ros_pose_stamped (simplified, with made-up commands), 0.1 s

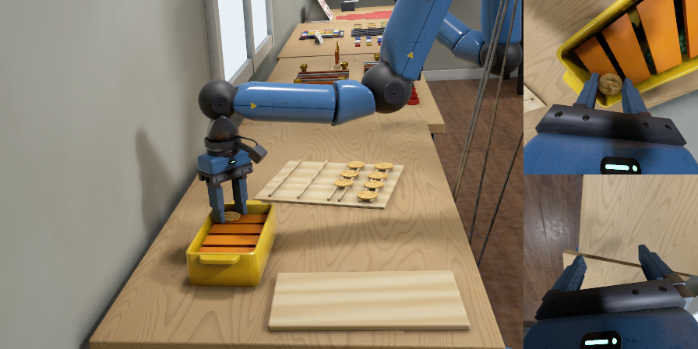R 332 -345 160, 11 -6 -99, 72 70 4, 94. L 467 468 66, 0 0 -100, 44 90 0, 43. Base. Camera -137 1526 568, 42 -84 -33, -90 -42 -7
right_pose: {position: {x: 0.3319, y: -0.3452, z: 0.1604}, orientation: {x: 0.390, y: 0.919, z: -0.006, w: 0.061}}
right_gripper: {position: 0.0940}
left_pose: {position: {x: 0.4671, y: 0.4682, z: 0.0659}, orientation: {x: -0.224, y: -0.975, z: 0.001, w: 0.002}}
left_gripper: {position: 0.0432}
base: {forward: 0.0000, left: 0.0000, turn_left: 0.000}

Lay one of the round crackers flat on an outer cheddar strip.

right_pose: {position: {x: 0.3319, y: -0.3453, z: 0.1604}, orientation: {x: 0.390, y: 0.919, z: -0.006, w: 0.061}}
left_pose: {position: {x: 0.4673, y: 0.4683, z: 0.0656}, orientation: {x: -0.224, y: -0.975, z: 0.001, w: 0.002}}
left_gripper: {position: 0.0492}
base: {forward: -0.0001, left: 0.0000, turn_left: 0.000}
